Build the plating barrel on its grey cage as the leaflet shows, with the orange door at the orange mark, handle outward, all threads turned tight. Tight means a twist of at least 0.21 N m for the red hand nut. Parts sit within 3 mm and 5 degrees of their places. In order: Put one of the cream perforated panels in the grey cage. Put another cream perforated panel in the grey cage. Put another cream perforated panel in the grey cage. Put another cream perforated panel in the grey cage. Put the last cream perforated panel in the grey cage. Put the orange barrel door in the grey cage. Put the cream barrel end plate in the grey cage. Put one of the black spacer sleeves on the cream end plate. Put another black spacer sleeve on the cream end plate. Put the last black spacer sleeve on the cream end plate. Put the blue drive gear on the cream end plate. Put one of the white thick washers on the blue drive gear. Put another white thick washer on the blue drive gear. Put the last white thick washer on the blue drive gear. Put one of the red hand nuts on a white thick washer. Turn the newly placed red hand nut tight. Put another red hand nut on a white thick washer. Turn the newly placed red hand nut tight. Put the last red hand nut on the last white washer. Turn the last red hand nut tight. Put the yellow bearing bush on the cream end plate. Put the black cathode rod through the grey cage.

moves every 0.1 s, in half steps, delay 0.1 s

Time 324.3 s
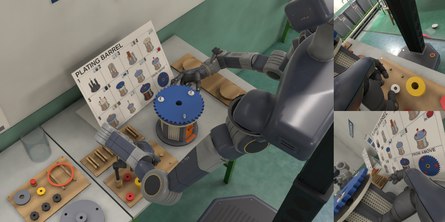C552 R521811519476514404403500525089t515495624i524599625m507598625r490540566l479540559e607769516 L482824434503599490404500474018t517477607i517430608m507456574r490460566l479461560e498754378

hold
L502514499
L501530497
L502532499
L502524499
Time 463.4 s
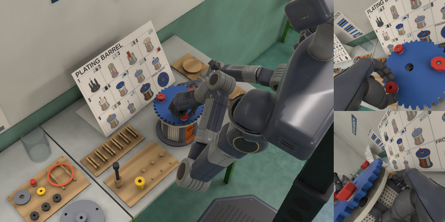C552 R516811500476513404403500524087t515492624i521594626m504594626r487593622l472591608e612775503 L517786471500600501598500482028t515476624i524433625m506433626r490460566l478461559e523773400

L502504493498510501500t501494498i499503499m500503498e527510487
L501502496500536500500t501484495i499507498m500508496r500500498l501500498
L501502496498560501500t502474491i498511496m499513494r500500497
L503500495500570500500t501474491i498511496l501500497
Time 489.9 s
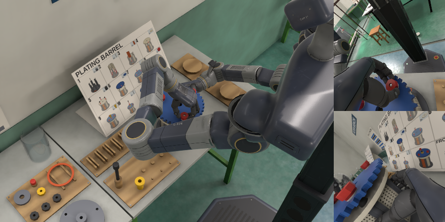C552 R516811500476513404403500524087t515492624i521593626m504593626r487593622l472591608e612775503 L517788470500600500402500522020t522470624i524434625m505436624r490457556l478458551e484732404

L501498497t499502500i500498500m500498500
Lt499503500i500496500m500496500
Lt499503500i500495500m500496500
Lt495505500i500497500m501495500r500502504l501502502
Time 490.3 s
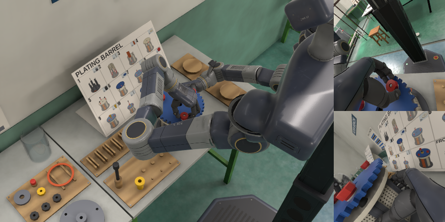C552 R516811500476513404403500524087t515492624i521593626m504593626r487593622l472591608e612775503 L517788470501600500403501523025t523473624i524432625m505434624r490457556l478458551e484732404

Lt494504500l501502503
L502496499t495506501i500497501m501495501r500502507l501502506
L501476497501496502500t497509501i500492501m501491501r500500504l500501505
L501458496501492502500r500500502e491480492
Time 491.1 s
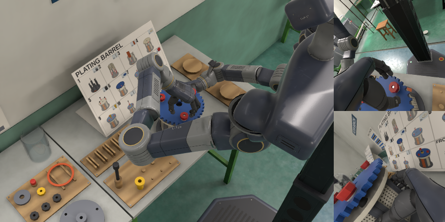C552 R516811500476513404403500524087t515492624i521593626m504593626r487593622l472591608e612775503 L514780466500600500400500505050t516486625i524421626m506421625r490459564l478461559e482729398

L464518449500462500500e512514416
L462518449500462500500r500501501l501500500e517512418
L462518449500462500500r500501501e524514420
Rt500529503r501496500 L465520451500462500500e528514425
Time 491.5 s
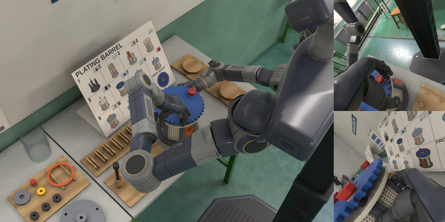C552 R516811500476513404403500524087t515492624i521593626m504593626r487593622l472591608e612775503 L506784455500600500403500476050t515486625i524421626m506421625r490459566l479461559e485733379

L463518451500462500500e532512430
L463518451500464500500e535512434
L465518451500462500500e539510439
L465518451498462501500
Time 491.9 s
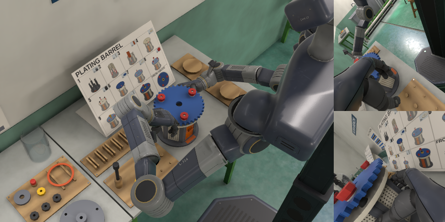C552 R516811500476513404403500524087t515492624i521593626m504593626r487593622l472591608e612775503 L498787446500600500412500453050t515486625i524421626m506421625r490460566l479461559e492736363

L464518449498462501500
L463518451500462500500
L463518451500464500500
L465518451500464500500e543506458
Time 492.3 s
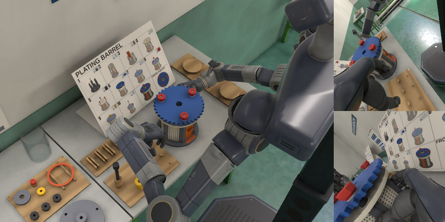C552 R516811500476513404403500524087t515492624i521593626m504593626r487593622l472591608e612775504 L490792435500600500430500429050t515486625i524421626m506421625r490460566l479461559e502738350

L465518451501462502500e542504463
L466520454499462503500e542508469
L472530461498462501500e541514478
L480540471500462500500e541520484
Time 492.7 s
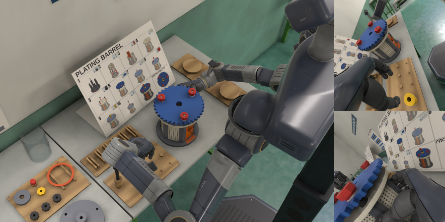C552 R516811500476513404403500524087t515492624i521593626m504593626r487593622l472591608e612775504 L482796424500600500453500412050t515486625i524421626m506421625r490460566l479461559e512740342

L487550481500464500500
L494554489500466500500
L499546496501474502500
L502532499501484502500
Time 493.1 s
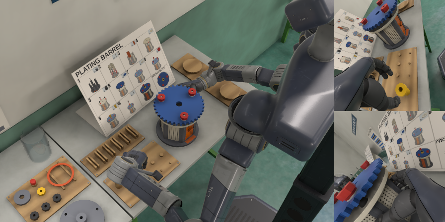C552 R516811500476513404403500524087t515492624i521593626m504593626r487593622l472591608e612775504 L478808420501600500481500402050t515486625i524421626m506421625r490460566l479461559e521746340

L502516499498492501500
hold
hold
hold
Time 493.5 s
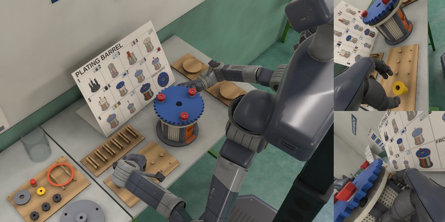C552 R516811500476513404403500524087t515492624i521593626m504593626r487593622l472591608e612775504 L478811420500600500486500401050t515486625i524421626m506421625r490460566l479461559e524748340

hold
hold
L503498501
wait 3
L502518499503500501500
L502536499t500495499i500505499m500504500
L502540499t500488499i500512499m500512500e501512510
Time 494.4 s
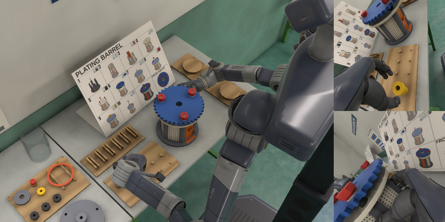C552 R516811500476513404403500524087t515492624i521593626m504593626r487593622l472591608e612775504 L478813420500600500486500401050t515486625i524421626m506421625r490460566l479461559e525749341

Rm501494500r500495501 L503534501t500488500i500512500m500512500
L502518499t500493500i500507500m500507500
Lt500497499i500501500m500501499r500500499
Rm500494499r500496500 L504500499t501491498i499503499m500502499r500500497l500500498
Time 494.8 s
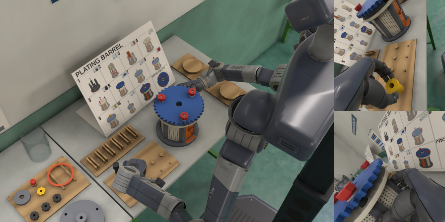C552 R516811500476513404403500524087t515492624i521593626m504593626r487593622l472591608e612775504 L478820420500600501486501401030t515476625i524431626m506432625r490460566l479461559e525751343

Lt501485496i499506498m500505498
Li499507498m500506498r500500497l501500497
Lt501485496i499509498m500508498r500500497
L503488501r500500497l501499497
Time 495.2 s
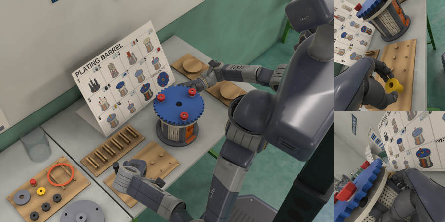C552 R516811500476513404403500524087t515492624i521593626m504593626r487593622l472591608e612775504 L478820420500600501486501401028t515474624i524431625m506432625r490460563l479461557e525751343

L503468501r500500497
L502444499t502485496r500500497l500500498
L502420499l500500498
L506408506r500499497l500500498e483462480
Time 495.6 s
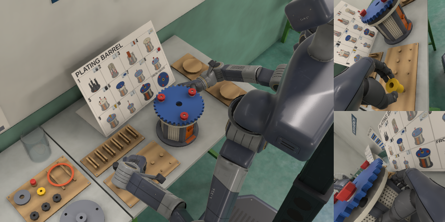C552 R516811500476513404403500524087t515492624i521593626m504593626r487593622l472591608e612775504 L478814420500600501486501401027t515474624i524432625m506432625r490460560l479460554e525749341

L513404519e476460485
L521414539e469470496
L535434560r499499499l500499499e461482511
L542452577e455492523
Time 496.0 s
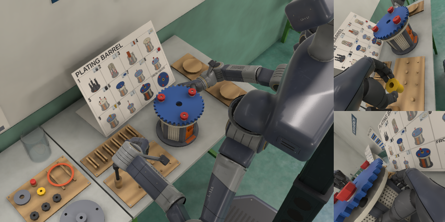C552 R516811500476513404403500524087t515492624i521593626m504594626r487593622l472591608e612775504 L481792426500600500486500401027t515474624i524432625m506432625r490459557l479460552e520742338

L547462584e448496534
L547466585r500498499l500499499e444498542
L547466585e441498551
L547466585e440496560
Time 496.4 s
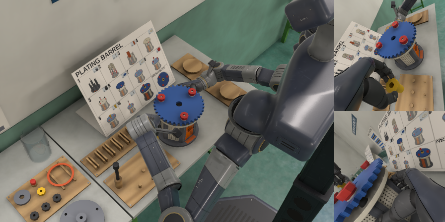C552 R516811500476513404403500524087t515492624i521593626m504594626r487593622l472591608e612775504 L489785442500600500486500401027t515474624i524432625m506432625r490458556l478459551e509740344

L549466585e439496569
L549466585e442496578
L549468583e444492586
L547468584
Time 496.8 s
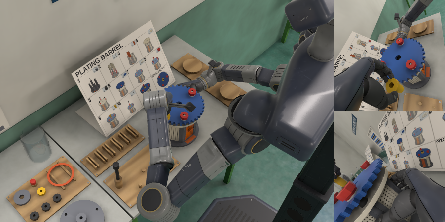C552 R516811500476513404403500524087t515492624i521593626m504594626r487593622l472591608e612775504 L501777464500600500486500401027t515474624i524432625m506432625r490457556l478458551e496739359

L547466585
L545478580
L540504569
L529524549e495506554
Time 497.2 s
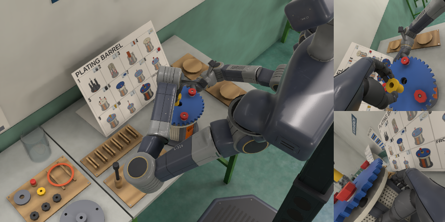C552 R516811500476513404403500524087t515492624i521593626m504594626r487593622l472591608e612776504 L510772482500600500486500401027t515474624i524432625m506432625r490457556l478458551e486737380

L516534522
L505528503
L501512497
hold
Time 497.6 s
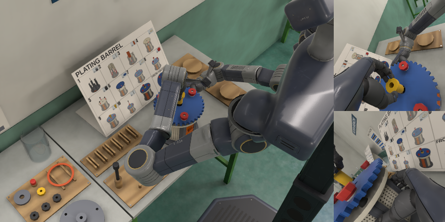C552 R516811500476513404403500524087t515492624i521593626m504594626r487593622l472591608e612775503 L513778487500600500486500401027t515474624i524432625m506432625r490457556l478458551e486739387

hold
L500506500502500499500
L499512498504498499500
L499512498
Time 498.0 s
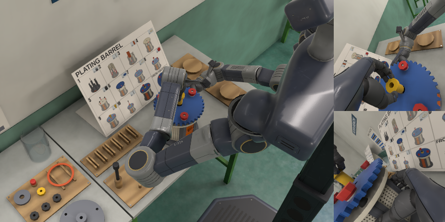C552 R516811500476513404403500524087t515492624i521593626m504594626r487593622l472591608e612775504 L513779487500600501486501401027t515474624i524432625m506432625r490457556l478458551e487740387

L501508497
L501508497
L502508499
L502504499
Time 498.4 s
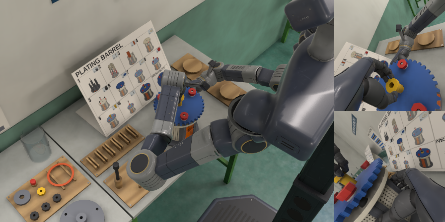C552 R516811500476513404403500524087t515492624i521593626m504594626r487593622l472591608e612775504 L512781487500600502487502401027t515474624i524432625m506432625r490457556l478458551e488742385

hold
hold
L502510499
L502520499
L501524497
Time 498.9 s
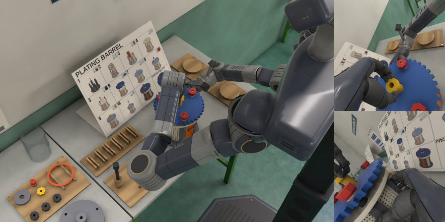C552 R516811500476513404403500524087t515492624i521593626m504594626r487593622l472591608e612775504 L513782487500600502487502401027t515474624i524432625m506432625r490457556l478458551e488743385

L503522497503502501500
L502520499
L502516499500500500500
L501510497
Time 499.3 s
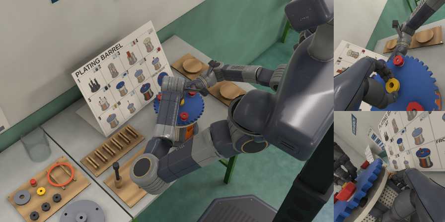C552 R516811500476513404403500524087t515492624i521593626m504594626r487593622l472591608e612775504 L512788487500600503486503401027t515474624i524432625m506432625r490457556l478458551e490745384

hold
hold
hold
Lt501492499i499505499m500503499
Lt500499500i500501500m500501500
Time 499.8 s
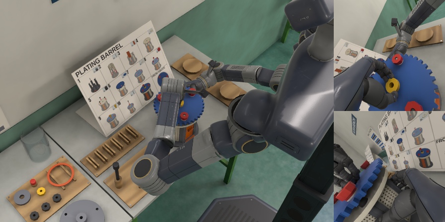C552 R516811500476513404403500524087t515492624i521593626m504594626r487593622l472591608e612775504 L512789486500600503487503401027t515474624i524432625m506432625r490457556l478458551e491746384

Lt500501500i500498500m500498500
Lt500502500i500497500m500497500
Lt500503500i500496500m500496500
Lt500506500i500494500m500493500r500501502l500501501
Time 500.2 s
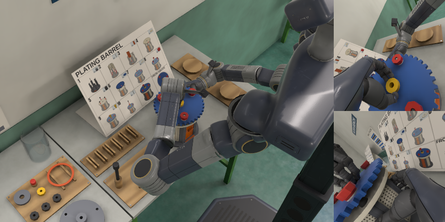C552 R516811500476513404403500524087t515492624i521593626m504594626r487593622l472591608e612775504 L512789486500600503487503401032t515476624i524429625m506430625r490457556l478458551e491746384

Lt500506500r500503503l501502505
Lr500501505l500501504
Lm500499500r500501503l501502504
Lr500499504l500501504
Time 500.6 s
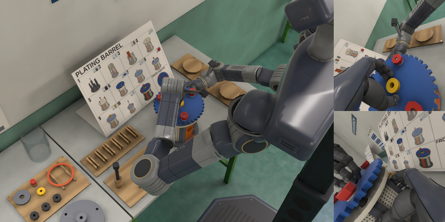C552 R516811500476513404403500524087t515492624i521593626m504594626r487593622l472591608e612775504 L512789486500600503487503401044t515482624i524424625m506424625r490459560l478460555e491746384

L502488499t500497500i500501500m500501500r500501506l501501504
L502466499t500488499i499505500m500505499r500501503l500500502
L491454484t501479496i499510499m500510498r500500499l501499498e486474490
L470460459t500500501i500503500m500503500r500500501l500500501e491472461
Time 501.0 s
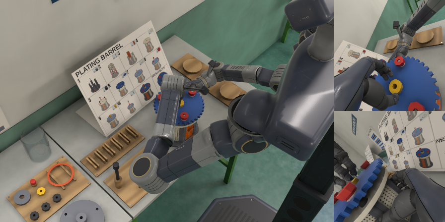C552 R516811500476513404403500524087t515492624i521593626m504594626r487593622l472591608e612775504 L512784486500600503486503401034t515476624i523427625m506426625r490460565l479461558e490745384

L449476437t500507501e505478433
L438494422r500500502l500500502
L434506415498500501500r500500501
L434508415
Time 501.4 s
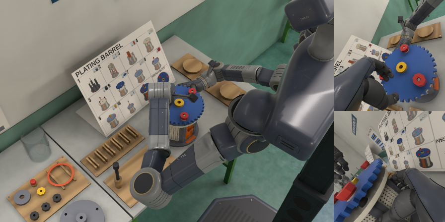C552 R516811500476513404403500524087t515492624i521593626m504594626r487593622l472591608e612775504 L500781472500600503487503401035t515478624i524428625m506428625r490460566l478461559e491740370

L432508415e532488432
L432508415497500499500
L432508415
L432508415498500501500
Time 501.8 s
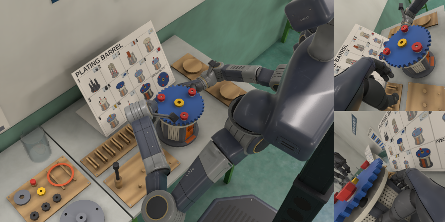C552 R516811500476513404403500524087t515492624i521593626m504594626r487593622l472591608e612775504 L485783453500600502487502401036t515479624i524428625m506428625r490460566l479461559e499739354

L432508417e527492466
L432508417e520488472
L432506417498500501500e514490479
L436506420e508492487
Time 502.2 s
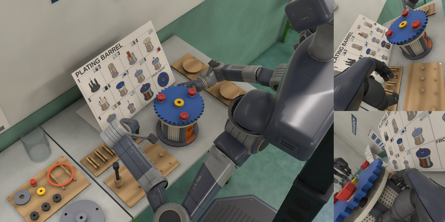C552 R516811500476513404403500524087t515492624i521593626m504594626r487593622l472591608e612775504 L470785435500600501487501401036t515479624i524428625m506428625r490460566l479461559e506738346

L448506433498500501500
L463504453
L480502473
L494498489
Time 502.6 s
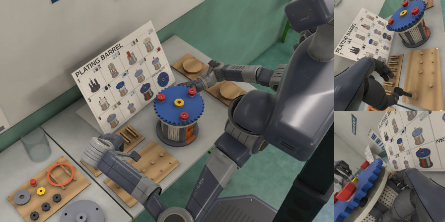C552 R516811500476513404403500524087t515492624i521593626m504594626r487593622l472591608e612775504 L460786422500600501487501401036t515479624i524428625m506428625r490460566l479461559e508737343

hold
hold
hold
L500512500
L501526502498500501500
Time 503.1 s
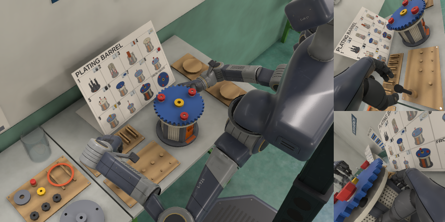C552 R516811500476513404403500524087t515492624i521593626m504594626r487593622l472591608e612775504 L459786421500600500487500401036t515479624i524428625m506428625r490460566l479461559e508736343

L501532502
L501532502t500496500i500504500m500504500e498508507
L502528499t500488500i500512500m500512500
L504522499i500512500
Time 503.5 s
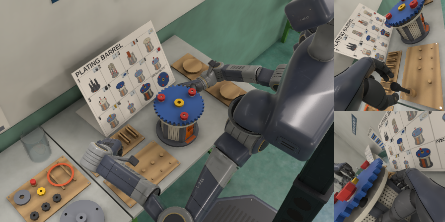C552 R516811500476513404403500524087t515492624i521593626m504594626r487593622l472591608e612775504 L458791421500600500487500401036t515479624i524428625m506428625r490460566l479461559e508739344

L502512499t500489500i500511500m500511500
Lt500502500m500501500
Lt500495498i499502499m500502499r500500499
Lt501487495i499504497m500504497r500500497l500500498
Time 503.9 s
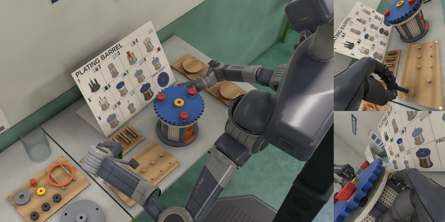C552 R516811500476513404403500524087t515492624i521593626m504594626r487593622l472591608e612775504 L458795421500600500487500401016t515470625i524440626m506439626r490460566l479461559e509740345

L504496499t502484495m500505498l501500497
L504478499t501489497m500504498r500500497
L502456499r500500497l501499497
Rt502530503m499494500r501495500 L502440499r500500497
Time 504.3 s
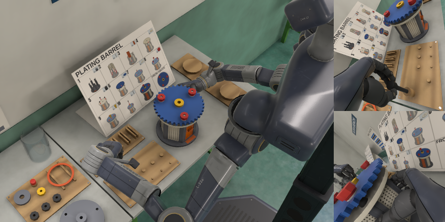C552 R516811500476513404403500524087t515492624i521593626m504593626r487593622l472591608e612775504 L459795421500600500487500401015t516468624i524439625m506439625r490460563l479461557e509740345

L503432501i498506499m499505498r500500497l500500498e485466492
L503422501t501488496i498506498m499506497r500500497l500500498e482458491
L508416504t501486496i498507498m500507497l500500498e485460492
L523418524i499508497m500507497r500499498l500499498e483466499
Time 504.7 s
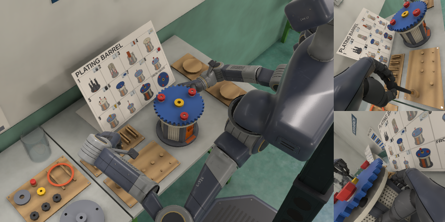C552 R516811500476513404403500524087t515492624i521593626m504594626r488593621l472591608e612775504 L458780421500600500487500401015t515469624i523439625m506439625r490460559l479460554e507733342

L541430547l500499498e479470507
L555448564r500499498e475478515
L564462573e473482520
L568470577e469486527
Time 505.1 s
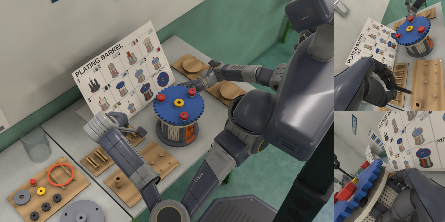C552 R516811500476513404403500524087t515492624i521593626m504594626r488593621l472591608e612775504 L466765430500600499487499401014t515468624i524440625m506439625r490459557l478459551e503726343

L568472577t501485495r499498499l500499500e465482533
L568472578e459476541
L568472578e457476548
L568470577e456476557
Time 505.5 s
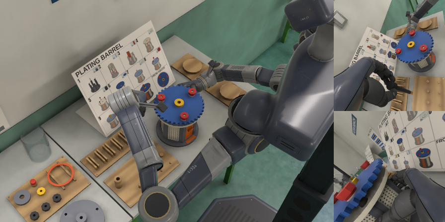C552 R516811500476513404403500524087t515492624i521593626m504594626r488593621l472591608e612775504 L480758448500600499487499401014t515468624i524440625m506439625r490457556l478458551e495722350

L566470577e456474563
L568470577e456468571
L568470577
L566470577
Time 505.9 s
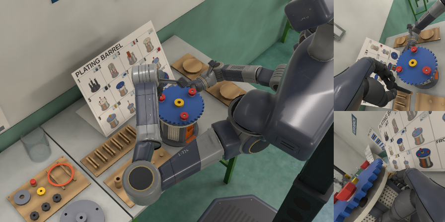C552 R516811500476513404403500524087t515492624i521593626m504594626r488593621l472591608e612775504 L492753463500600499487499401014t515468624i524440625m506439625r490457556l478458551e485715364

Rt500530503m500494500 L566472577e471468596
L564480572e479466589
L557492563
L536510539
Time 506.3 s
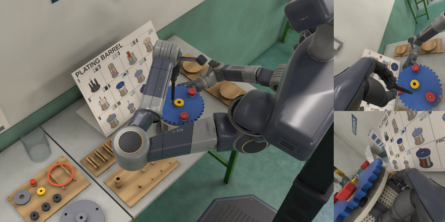C552 R516811500476513404403500524087t515492624i521593626m504594626r488593621l472591608e612775504 L506747480500600499487499401014t515468624i524440625m506439625r490457556l478458551e479708384

L518524515
L504520501
hold
hold
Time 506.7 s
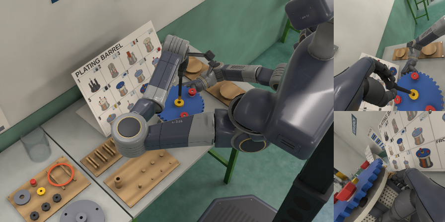C552 R516811500476513404403500524087t515492624i521593626m504594626r488593621l472591608e612775504 L513750488500600499487499401014t515468624i524440625m506439625r490457556l478458551e478709391

L502498499
hold
L503506497
L504514494
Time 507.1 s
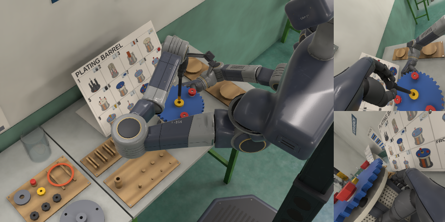C552 R516811500476513404403500524087t515492624i521593626m504594626r488593621l472591608e611774504 L513750487500600500487500401014t515468624i524440625m506439625r490457556l478458551e478709391

L504514494
L503510497
L501508497
L502506499
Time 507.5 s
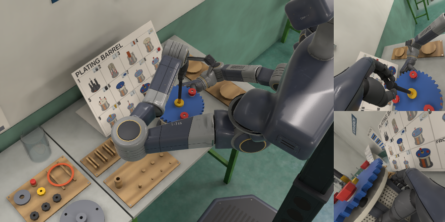C552 R516811500476513404403500524087t515492624i521593626m504594626r488593621l472591608e611774504 L513754487500600500487500401014t515468624i524440625m506439625r490457556l478458551e478711390

L502504499
hold
hold
hold
L503520497
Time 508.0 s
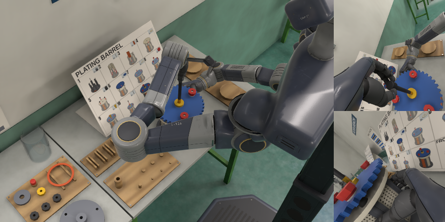C552 R516811500476513404403500524087t515492624i521593626m504594626r488593621l472591608e611774504 L513755487500600500487500401014t515468624i524440625m506439625r490457556l478458551e478711390

L503544497e502524493
L502560499503502501500e504532494
L502570499e506534498
L501574497
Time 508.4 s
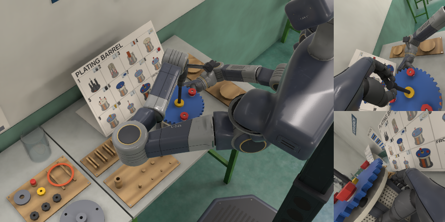C552 R516811500476513404403500524087t515492624i521593626m504594626r488593621l472591608e612775504 L513763487500600500486500401014t515468624i524440625m506439625r490457556l478458551e479716389

L501572497
L501566497
L501556497
L502540499
